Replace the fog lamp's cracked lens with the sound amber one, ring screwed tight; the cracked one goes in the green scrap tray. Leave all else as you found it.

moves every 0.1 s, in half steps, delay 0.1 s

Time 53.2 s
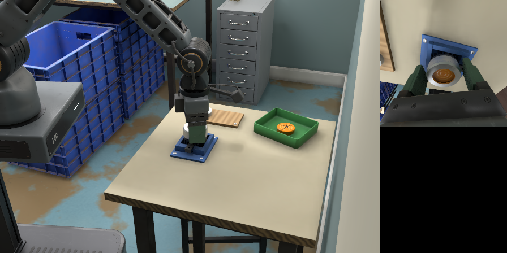C531 R503644485501600500508499400070e439540496

R500498500500492500500
R500500500502454500500
R500500500502412500500
R500500500500396500500
R500500500500394500500
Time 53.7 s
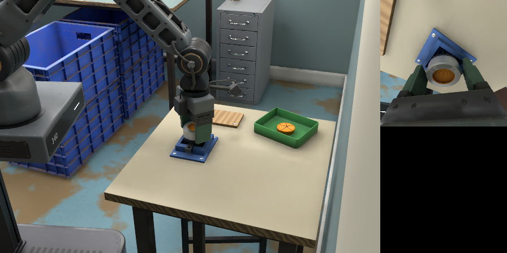C531 R503644485501600500559500419070e439540496

R500500500500392500500
R500500500500394500500
R500498500502396500500
R500498500502394500500
R500500498500392500500
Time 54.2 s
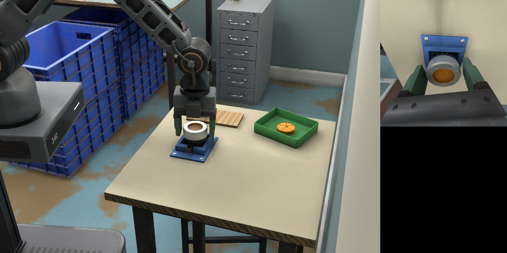C531 R503644485500600500600500509070e439540496

R500500500500394500500
R500500500502394500500
R500500500502394500500
R500500500500394500500
R500500500500392500500
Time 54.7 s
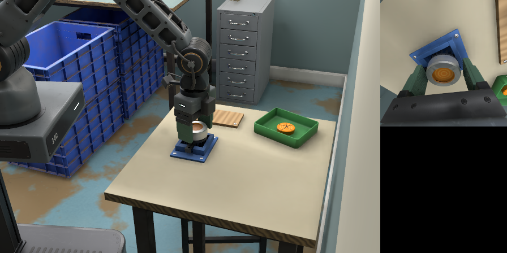C531 R503644485500600500534500594070e439540496

R500500500500394500500
R500500500500394500500
R500500500500394500500
R500500500502394500500
R500500500502394500500
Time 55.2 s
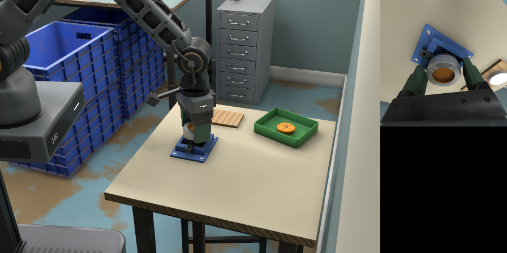C531 R504644485500600500445500583070e439540496

R500500500500394500500
R498500500500394500500
R498500500500392500500
R500500500500392500500
R500500500502396500500
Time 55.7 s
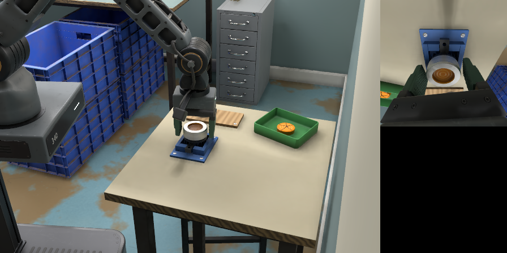C531 R503644485500600500401500486070e439540496

R500500500502394500500
R500500500500394498500
R500498500500394498500
R500498500500402500500
R500500500500440500500
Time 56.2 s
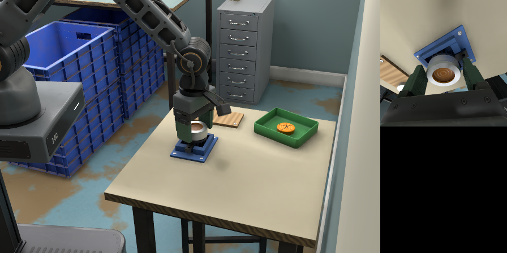C531 R503644485501600500454500411070e438540496

hold
R500500500500498500500
R500500500500500500460
R500500500500500500460
R500500500500500500460
hold
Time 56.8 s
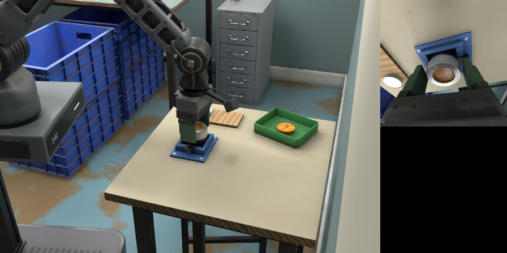C531 R503644485501600500458500409065e438540496

R500500500500500500460
R500500500500500500460
R500500500500508500490
R500500500500546500490
R500500500500586500490
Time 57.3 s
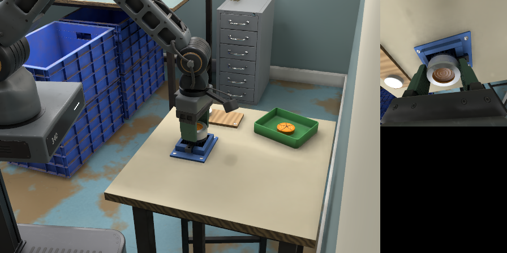C531 R503644485501600500437500422058e438540496

R500500500500604500500
R500502500500606500500
R500502500500606500500
R500500500500606502500
R500500500500608502500
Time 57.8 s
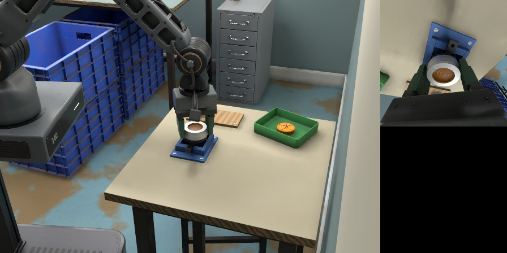C531 R503644485501600500400501504058e439540496

R500502500500606500500
R500502500498606500500
R500500500500608502500
R500500500500604502500
R500502500500606500500
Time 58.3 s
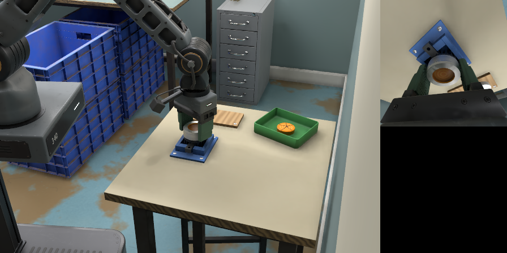C531 R503644485500600500452500587058e439540496

R498502500500606500500
R500502500500606500500
R500500500500608502500
R500500500500606502500
R500502502500608500500
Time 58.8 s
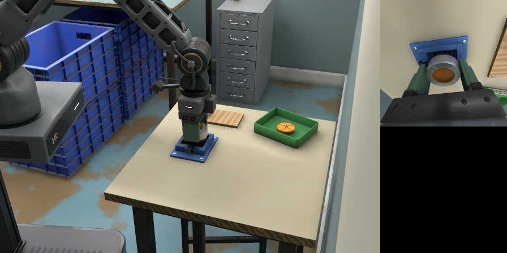C531 R503644485500600500558500581058e439540496

R500502502500608500500
R500502502500606500500
R500502502500606500500
R500502500500608500500
R500502500500606500500
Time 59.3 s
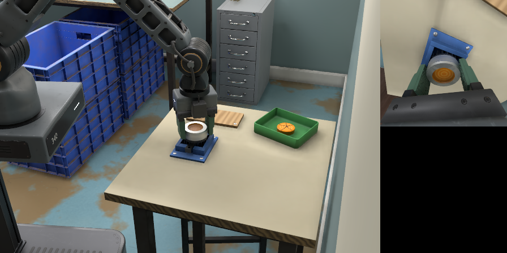C531 R503644484501600499600499502058e439540496

R500502500500606500500
R500502502500606500500
R500502502500608500500
R500502502500606500500
R500500500500606500500
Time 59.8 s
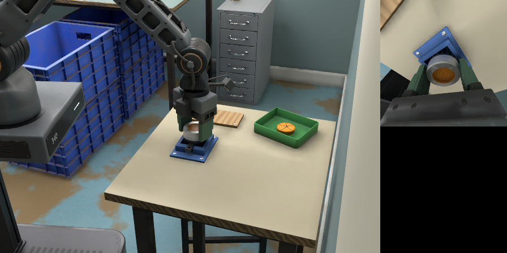C531 R503644485501600500554499416058e439540496

R500500500500600500500
R500500500500562500500
hold
hold
hold
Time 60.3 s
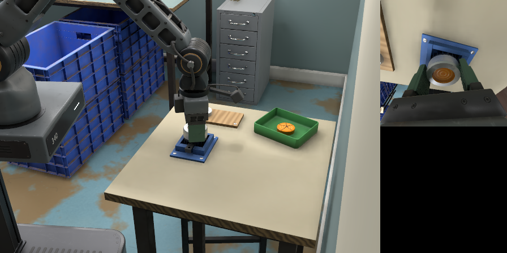C531 R503644485501600500509500400058e439540496

R500500500500500500513
hold
hold
hold
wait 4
R500500500500476500500
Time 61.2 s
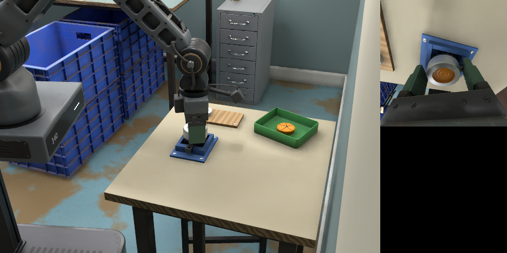C531 R503644485501600500509500400071e439540496

R500500500500436500500
R500500500500408500500
R500500500502400500500
R500500500502398500500
R500500500500398500500
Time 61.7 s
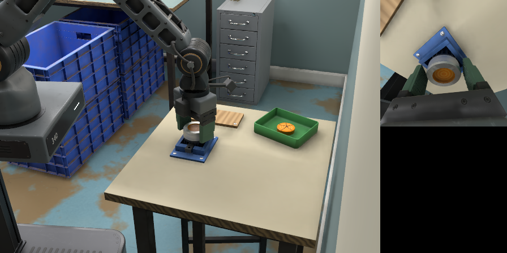C531 R503644485501600500578500438071e439540496

R500500500500398500500
R500500500500396500500
R500500500500398500500
R500500500502400500500
R500500500502398500500
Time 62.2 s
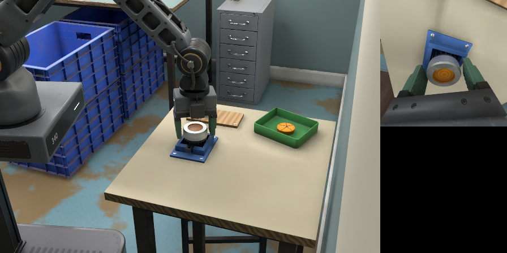C531 R503644485501600500595499531071e439540496

R500500500500398500500
R500500500500400500500
R500500500500398500500
R500500500500396500500
R500500500500398500500
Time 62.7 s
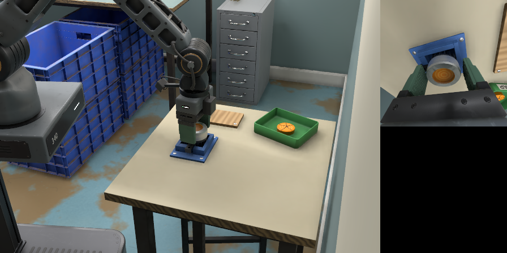C531 R503644485501600500516500599071e439540496

R500500500500398500500
R500500500502400500500
R500500500502398500500
R500500500500398500500
R500500500500400500500
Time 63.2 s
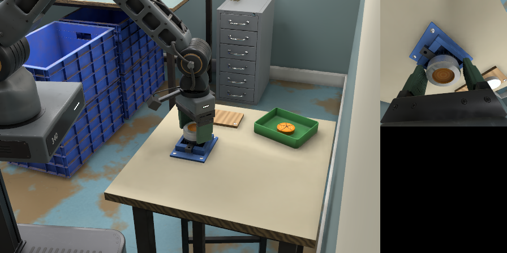C531 R503644485501600500428500569071e439540496

R500500500500398500500
R500500500500398500500
R500498500500398500500
R500498500500398500500
R500500500502398500500
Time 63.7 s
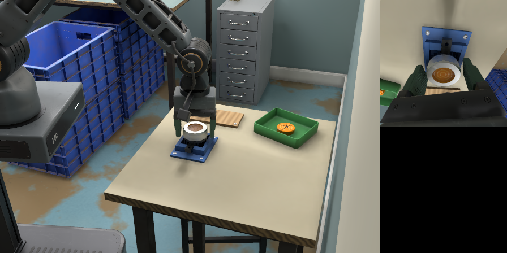C531 R503644485500600500401500487071e439540496

R500500500502422500500
R500500498500464500500
hold
hold
R500500500500500500460
R500500502500500500460
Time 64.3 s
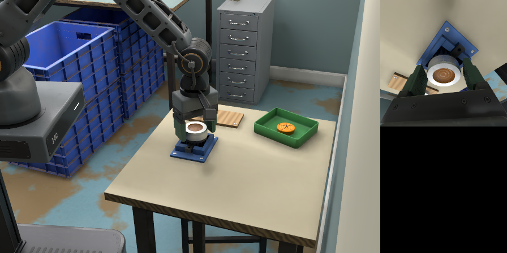C531 R503644485500600500412500453071e439540496

R500500502500500500460
R500500500
hold
R500500500500500500460
R500500500500500500490
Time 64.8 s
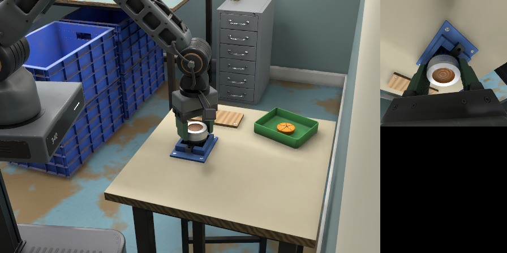C531 R503644485500600500412500453058e439540496

R500500500500500500490
R500500500500524500490
R500500500500564500500
R500502500500592500500
R500502500500600500500
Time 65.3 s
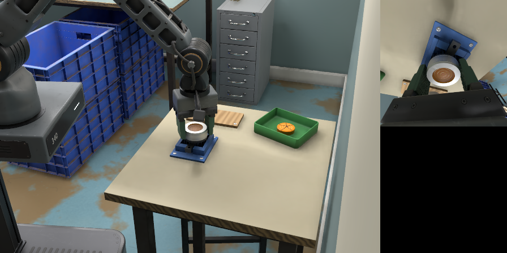C531 R503644485501600500400501504058e439540496

R500502500500602500500
R500502500498602500500
R500502500498600500500
R500502500500600500500
R500502500500602502500
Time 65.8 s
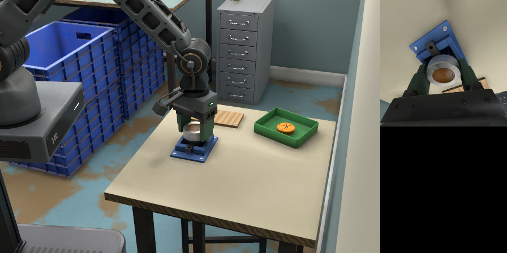C531 R503644485501600500447501585058e439540496

R500502500500602502500
R498502500500602500500
R498502500500600500500
R498502500500600502500
R500502500500600502500
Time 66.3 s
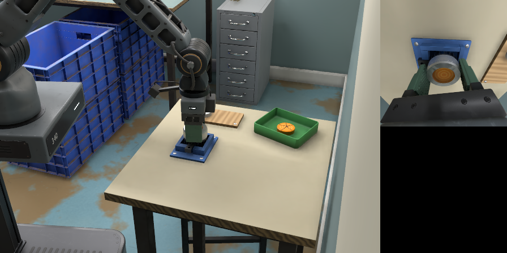C531 R503645485501600500532500595058e439540496

R500502502500600502500
R500502502500600500500
R498502502500600500500
R500502502500602500500
R500502502500600502500
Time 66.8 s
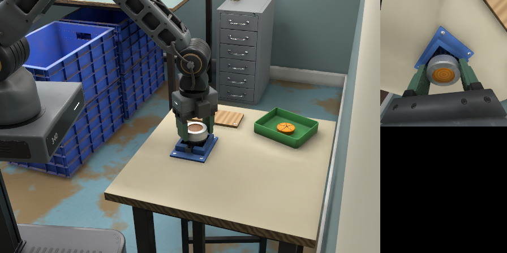C531 R503645484501600499596499527058e439540496

R500502502500600502500
R500502502500592500500
R500502502500580500500
R500500502502564500500
R500500502502552500500
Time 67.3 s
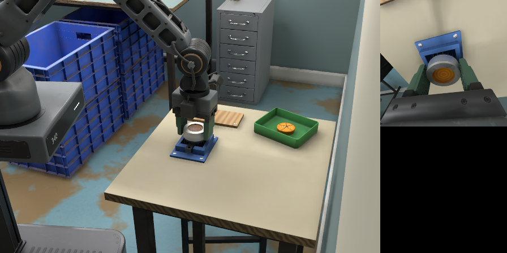C531 R503645484501600499584499445058e439540496

R500500502500536500500
R500500502500518500500
hold
hold
R498500500502506500519
hold
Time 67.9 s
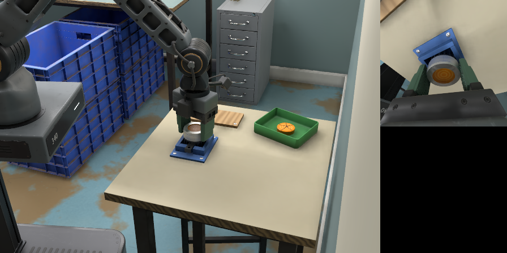C531 R504645485501600499578499438057e439540496

hold
hold
hold
hold
R502500500
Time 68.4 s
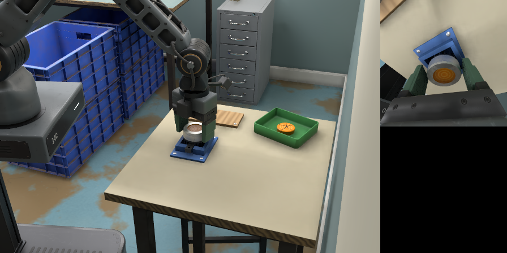C531 R503645485501600500577499436076e439540496

hold
R500498500500500500504
R500486500
R500472500500500500514
R500462500
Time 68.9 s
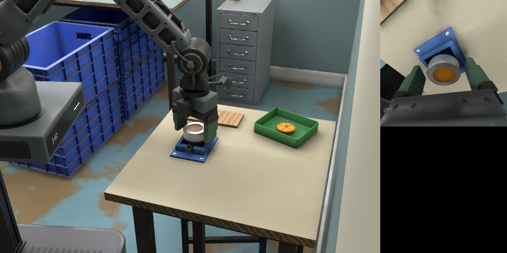C531 R503643485501600500577500436085e437539496

R500456500500502498500
R495460503508506491500
R489466506517508483500
R487468506520510477500
R489470506520512477500
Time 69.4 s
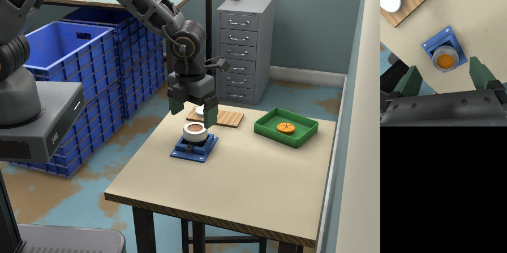C531 R502632485510599508573498432094e428532496

R488470508520510477500
R488468508522510478500
R488468508522510478500
R489468506520510477500
R489468506520512477500
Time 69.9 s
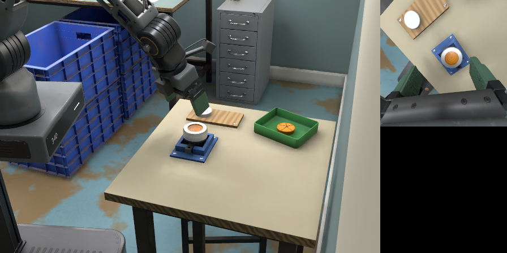C531 R498623487533591526565498424094e417526495

R489468506520512477500
R489468504520510477500
R491470504518508481500
R495482503510506488500
hold
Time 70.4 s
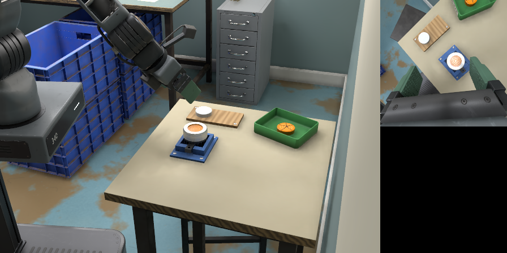C531 R495615489552577536557499418094e408522496

hold
hold
hold
hold
hold
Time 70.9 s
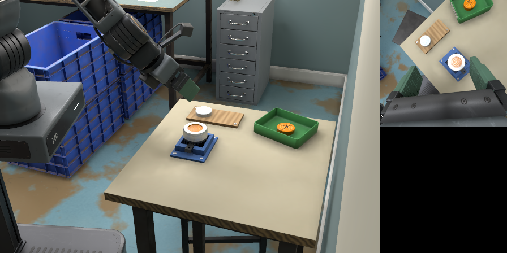C531 R495615489553576536557499418094e408522496

hold
hold
hold
hold
hold
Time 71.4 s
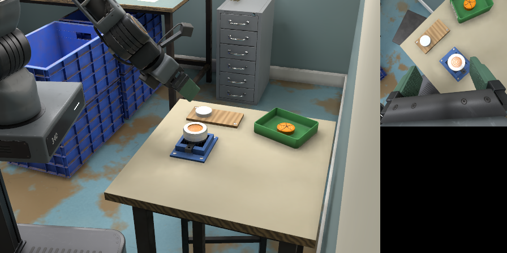C531 R495615489553576536557499418094e408522496

done
